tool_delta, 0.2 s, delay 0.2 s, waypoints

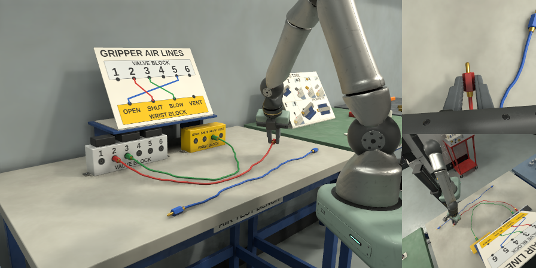R 269 317 1196, 16 91 39, 93 0 -38, 17. Base. Camera 1262, 0 24 97, 100 0 0

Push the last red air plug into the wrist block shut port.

R501489492503500494483 B501500499
